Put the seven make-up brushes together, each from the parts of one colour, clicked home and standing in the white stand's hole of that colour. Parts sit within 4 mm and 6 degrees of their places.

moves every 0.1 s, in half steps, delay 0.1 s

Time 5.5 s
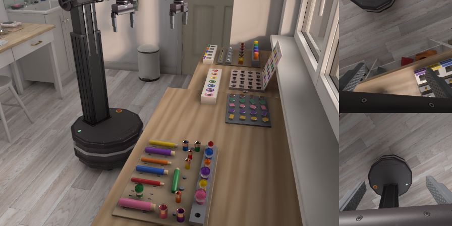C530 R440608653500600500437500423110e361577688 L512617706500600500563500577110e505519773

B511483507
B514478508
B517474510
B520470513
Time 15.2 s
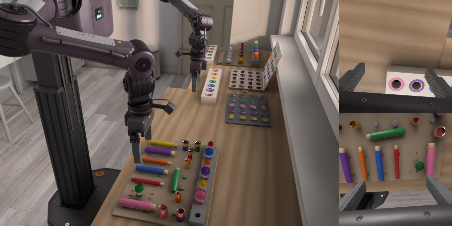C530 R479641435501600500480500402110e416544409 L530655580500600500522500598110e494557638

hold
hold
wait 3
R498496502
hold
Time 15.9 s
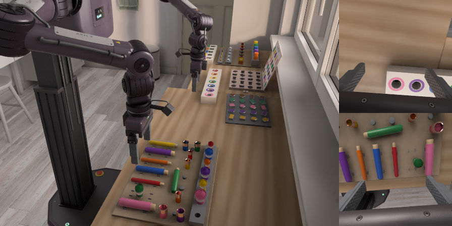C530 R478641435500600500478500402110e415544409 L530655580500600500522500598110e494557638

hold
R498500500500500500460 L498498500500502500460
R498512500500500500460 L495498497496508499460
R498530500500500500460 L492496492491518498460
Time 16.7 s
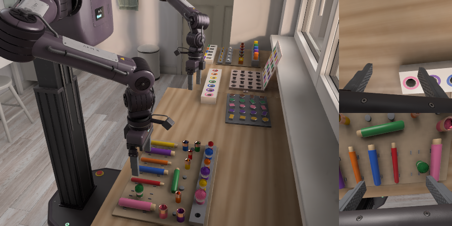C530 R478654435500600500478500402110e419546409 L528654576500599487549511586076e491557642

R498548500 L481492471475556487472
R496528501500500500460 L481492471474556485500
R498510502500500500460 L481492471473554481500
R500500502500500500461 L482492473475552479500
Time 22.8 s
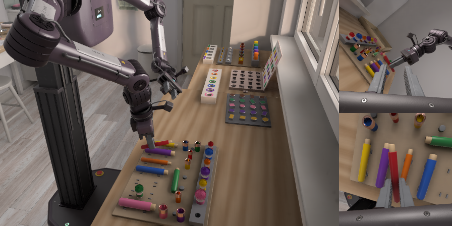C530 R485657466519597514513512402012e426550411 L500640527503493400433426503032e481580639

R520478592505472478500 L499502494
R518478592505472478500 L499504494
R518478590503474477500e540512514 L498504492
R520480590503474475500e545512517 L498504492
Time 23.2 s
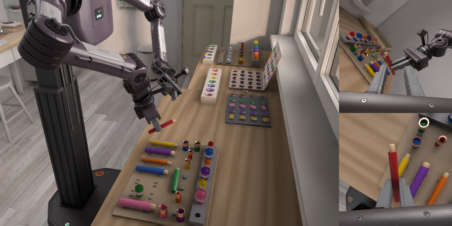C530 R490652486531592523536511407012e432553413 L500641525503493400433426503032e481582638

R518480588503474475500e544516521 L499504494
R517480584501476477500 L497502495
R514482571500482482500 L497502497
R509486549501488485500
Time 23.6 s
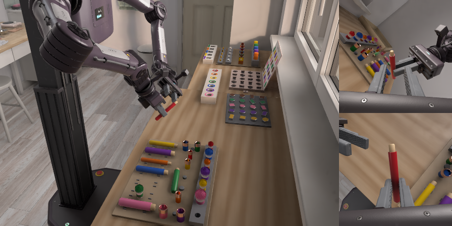C530 R494648506542585531554504416012e442556417 L500642523503493400433426503032e481583637

R504492526500492492500 L498500498
R498498509 L498498498
hold
hold
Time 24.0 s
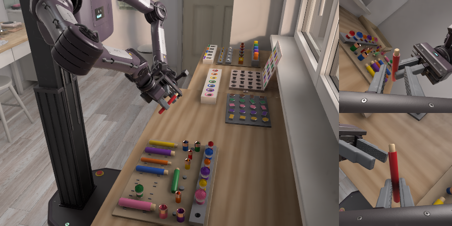C530 R496646513545582534560500420012e446558420 L500642523503493400433426503032e481583636

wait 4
L498498498
hold
hold
hold
L498498490498498500500
L498500480
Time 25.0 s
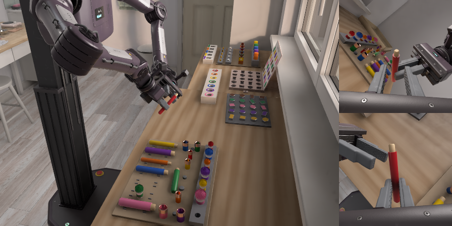C530 R496647513545582534560500420012e446558420 L500642523503493400433426503032e481583636

L497500468500500502500
L500498461500500502500
L498496466
L499496478
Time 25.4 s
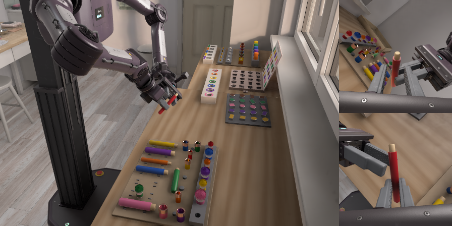C530 R496647513545582534560500420012e446558420 L500642516504492400434425503032e482586632

L498496490
R498498500 L498498498
hold
L498500500500500500469
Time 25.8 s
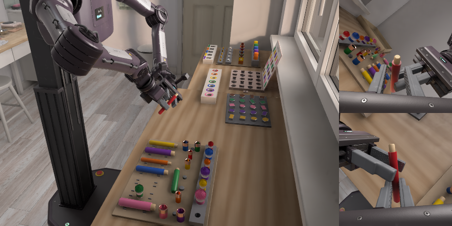C530 R496646512545582534560500420012e446558420 L500641513504492400434425503032e483587631

hold
hold
hold
L498498500
hold
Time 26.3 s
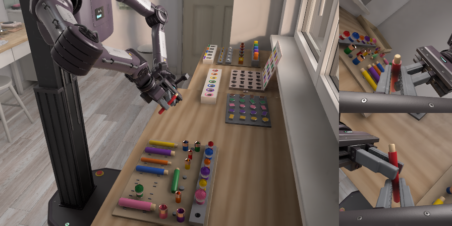C530 R496646512545582534560500420012e446558419 L500641513504492400434425503013e483587631

R498500500500500500516
hold
hold
hold
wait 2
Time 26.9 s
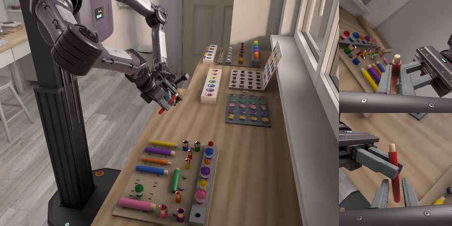C530 R496647512545582534560500420028e446558419 L500641513504492400434425503012e483587631

R498496498
R493488495
R491480488
R502480473495498503500
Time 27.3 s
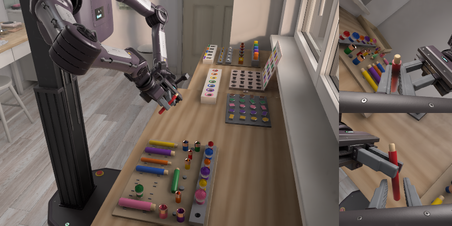C530 R495645512545582534560500420028e445558419 L500641513504492400434425503012e483587631

R520486461490496510500e512468499
R544502451485496516500e536466513
R564518445480494519500e551478528
R571524443478492521500e556486533 L500502500503498495500
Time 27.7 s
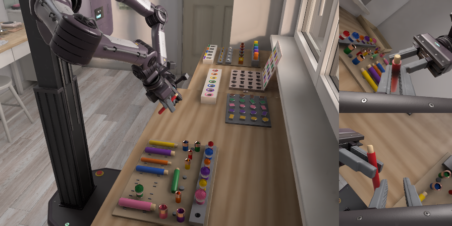C530 R502644502537589528562499422028e447552419 L500641513504493400434425503012e483587631

R571524443480492523500e561488542 L498506500508496490500
R569524442480492523500e561486546 L496508499513492483500
R569522442480492521500 L496512499516490478500
R571524441480492521500 L496516499519490475500
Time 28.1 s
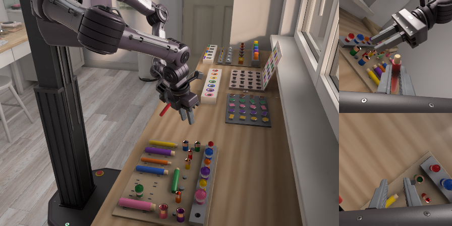C530 R518650489519597515567498426028e459549427 L500643513508499400427432495012e483585631

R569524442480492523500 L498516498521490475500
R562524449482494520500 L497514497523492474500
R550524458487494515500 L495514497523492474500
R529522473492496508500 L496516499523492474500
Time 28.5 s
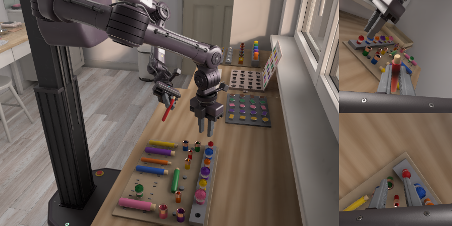C530 R533656478502600503572500430028e473550442 L500647512516513402416449479012e485583632

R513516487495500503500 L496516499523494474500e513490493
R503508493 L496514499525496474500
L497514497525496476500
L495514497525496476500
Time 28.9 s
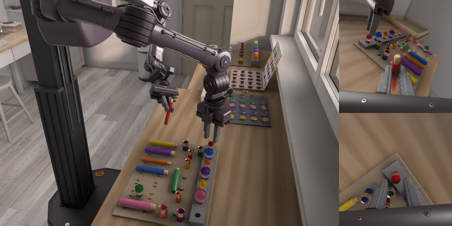C530 R536659475499600500572501431028e477552450 L499651512524527407410472468012e487580632

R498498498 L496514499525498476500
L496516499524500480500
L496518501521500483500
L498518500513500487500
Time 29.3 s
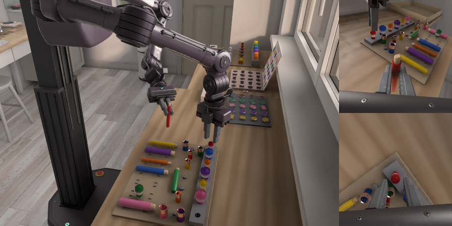C530 R536659475499600500572500431028e477552450 L499654512531539413407493464012e488580630

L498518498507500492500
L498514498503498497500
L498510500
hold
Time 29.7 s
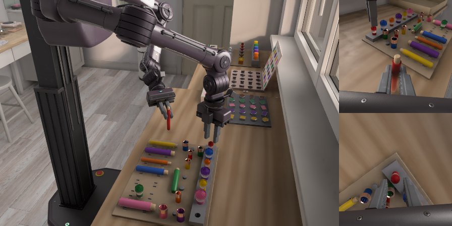C530 R536659475499600500572500431028e477552450 L499658512534542416407500463012e489582628

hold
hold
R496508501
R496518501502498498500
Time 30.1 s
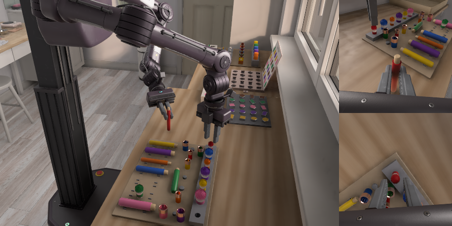C530 R536659475500600500572500431028e477552449 L499659512534542416407500463012e488582628

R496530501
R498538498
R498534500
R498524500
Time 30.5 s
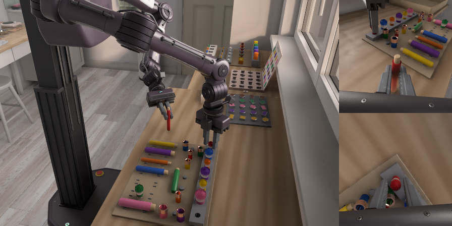C530 R536666475500600500573500432028e477556451 L499659512534542416407500463012e488582628

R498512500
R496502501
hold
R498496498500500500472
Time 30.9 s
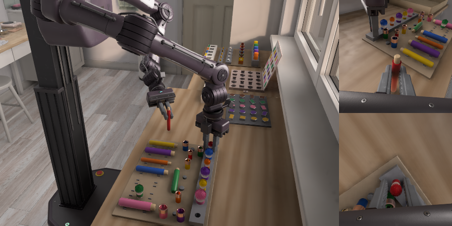C530 R536669475500600500573500432028e477559452 L499659512534542416407500463012e488582628

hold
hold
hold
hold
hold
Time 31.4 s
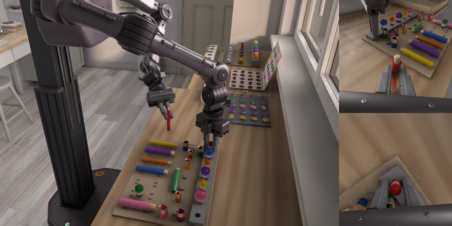C530 R536669475500600500573500432018e477558452 L499659512534542416407500463012e488582628

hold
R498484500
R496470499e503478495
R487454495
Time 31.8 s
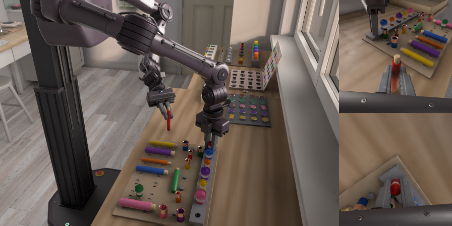C530 R536668475500600500573500432015e477558452 L499659512534542416407500463012e488582628

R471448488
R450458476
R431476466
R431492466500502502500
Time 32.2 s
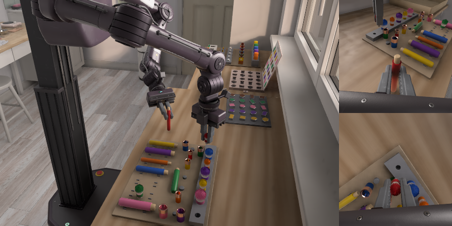C530 R530658472501600500573500432015e473550442 L499659512534542416407500463012e488582628

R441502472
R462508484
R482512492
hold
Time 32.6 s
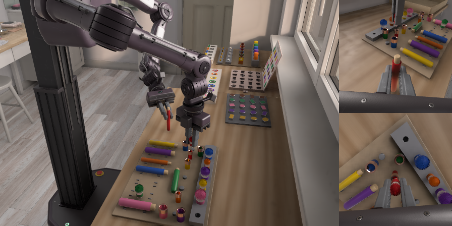C530 R518658466500600500572500431015e465549432 L499659512534542416407500463012e488582628

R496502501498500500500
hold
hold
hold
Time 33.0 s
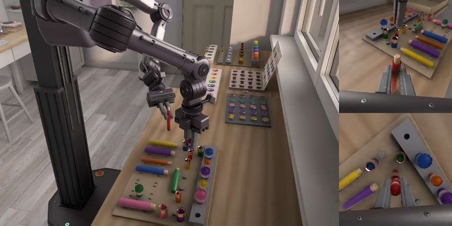C530 R517659465499600500572500431015e465549432 L499659512534542416407500463012e488582628

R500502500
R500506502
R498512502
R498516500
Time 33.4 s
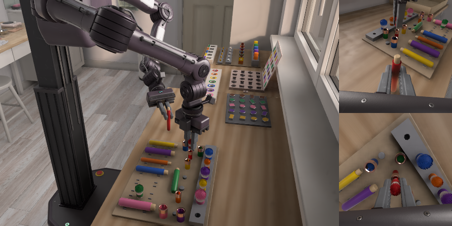C530 R517660466499600500572500431015e465550433 L499659512534542416407500463012e488582628

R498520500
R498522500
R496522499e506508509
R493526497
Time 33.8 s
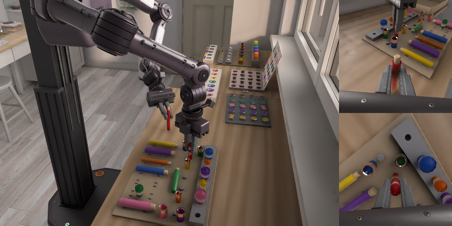C530 R518664466500600500572500431015e466552434 L499658512534542416407500463012e488582628

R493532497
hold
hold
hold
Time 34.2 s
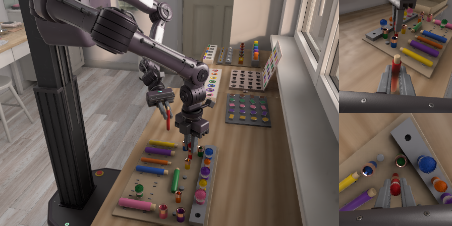C530 R518664466500600500572500431015e466552434 L498658512534542416407500463012e489582627

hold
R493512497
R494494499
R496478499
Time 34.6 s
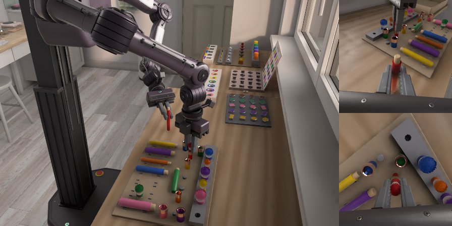C530 R518664466500600500572500431015e466552434 L499659512534542416407500463012e489582627

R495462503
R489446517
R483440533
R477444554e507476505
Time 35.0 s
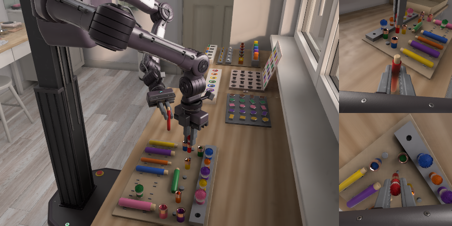C530 R516655468500600500572500431015e464548432 L499658512534542416407500463012e489582628

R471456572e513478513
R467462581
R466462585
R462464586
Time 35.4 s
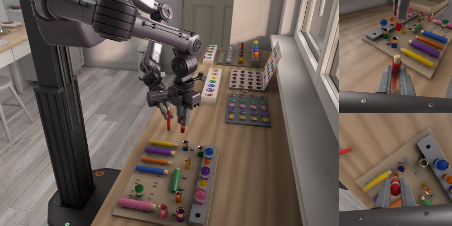C530 R510645484500600500572500431015e466543433 L499659512534542416407500463012e488582628

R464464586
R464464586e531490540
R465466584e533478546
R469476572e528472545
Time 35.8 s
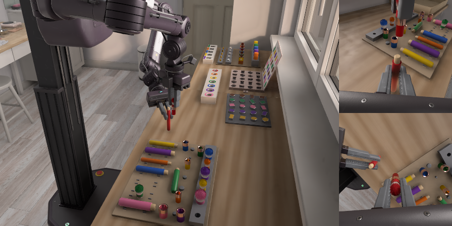C530 R502637503500600500572500431015e472542441 L499659512534542416407500463012e488582628

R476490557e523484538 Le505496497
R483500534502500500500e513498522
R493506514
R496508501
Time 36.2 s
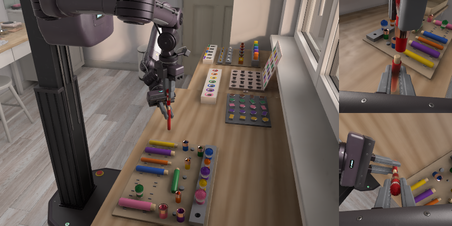C530 R498635514500600500572500431015e477538449 L499658512534542416407500463012e489582627

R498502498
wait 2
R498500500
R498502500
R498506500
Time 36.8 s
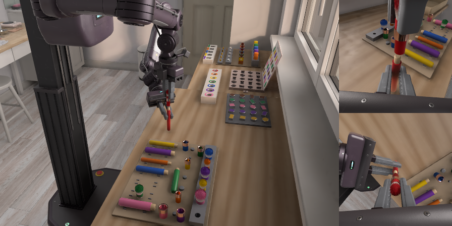C530 R498636514500600500572500431015e477539449 L499659512534542416407500463012e489582627

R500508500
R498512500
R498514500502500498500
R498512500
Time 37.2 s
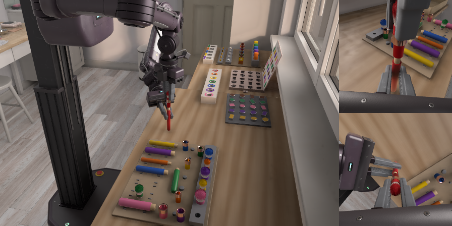C530 R498638514500600500572500431015e478540450 L499659512534542416407500463012e489582627

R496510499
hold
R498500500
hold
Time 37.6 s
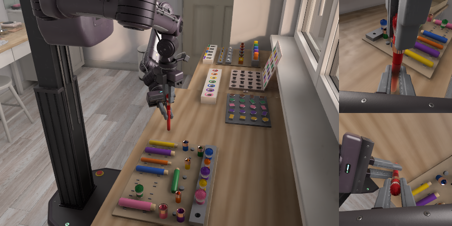C530 R498641514501600501572500431015e477541450 L499659512534542416407500463012e489582627

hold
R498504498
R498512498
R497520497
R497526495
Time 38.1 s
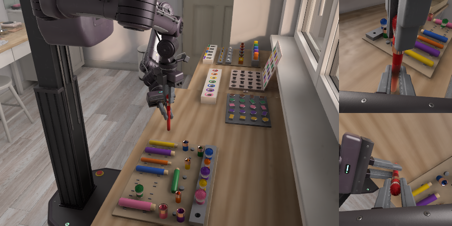C530 R498642514501600501572500431015e478542450 L499659512534543416407500463012e489582627

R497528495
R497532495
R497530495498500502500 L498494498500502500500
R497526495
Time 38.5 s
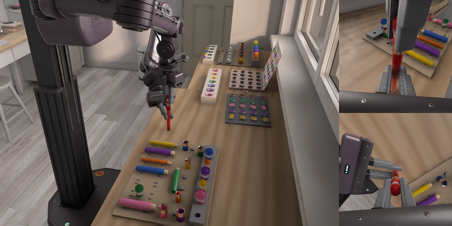C530 R498642514501600501572500431015e477542450 L499659512534542416407500463012e489582627

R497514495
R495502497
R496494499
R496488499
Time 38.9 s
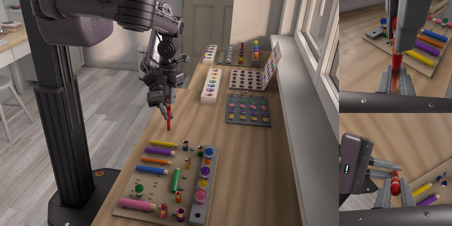C530 R498642514500600501572501431015e477543449 L499659512533543416407500463012e489581627

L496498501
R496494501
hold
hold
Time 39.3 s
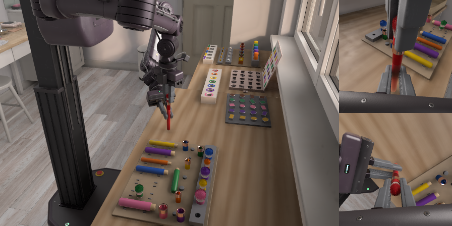C530 R498641514501600501572500431015e477542449 L499658512533542415407500463012e489581627

R498496500500500500515
hold
hold
hold
R498498498
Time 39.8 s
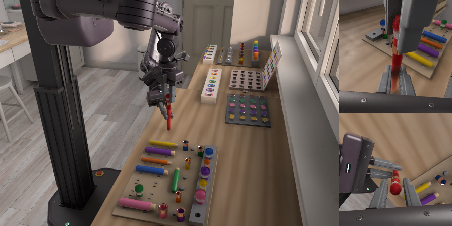C530 R498640514501600501572500431030e478542450 L499658512533542416407500463012e489581627

R500484498
R497468497
R494448493500502500500e494460493
R493436487500506500500e490440492 L498498502
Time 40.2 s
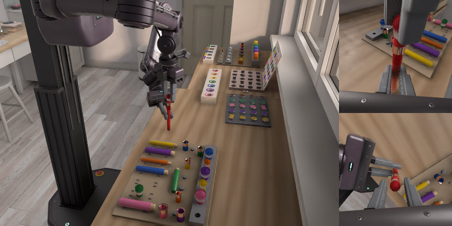C530 R498637514501600501572500431030e477540449 L499659512533542416407500463012e489581627

R490446474500514500500e480448476 L505496513500496500500
R484468456500524502500e471464461 L513492530500492500500
R484492444500530502500e467484454 L524486554500488500500
R482512438500534500500 L535478574500484500500
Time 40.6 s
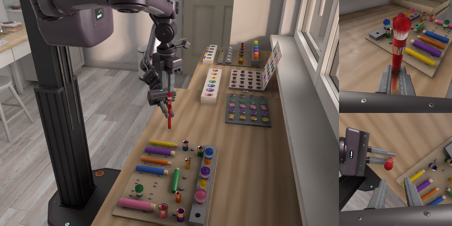C530 R496626508500600501564500424030e473529444 L500658515536542417408500461012e488581630

R480530437500534500500 L541468583500482498500
R480542437500534500500 L542464587500480498500
R482548436500536500500 L542464589500480500500
R480552437500536500500 L542466589500480500500e468452550
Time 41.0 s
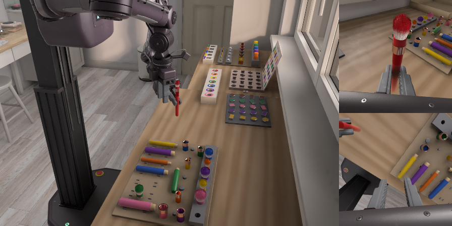C530 R493632494500600501542501409030e465532432 L509652533547542422414500449012e483572643

R480552437498534500500 L543476591500480500500e469454544
R481552434498534500500 L543486593502480500500
R482552436500534500500 L544494595502478502500
R480552437500534500500e461522472 L544498597500478502500
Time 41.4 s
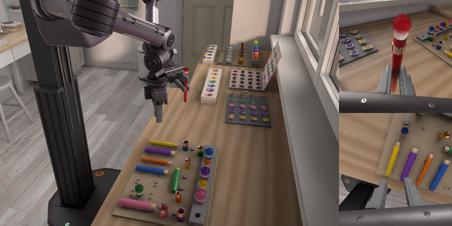C530 R489643480500600500516500401030e456539424 L519646554558543431423500436012e475562654

R480550437500536500500e462518476 L544500597500478502500
R482550438500534500500e460524476 L544498597502478500500
R484550446500528500500e461536480 L544498597502478500500
R487548458500522500500e473532488 L544498597502478500500
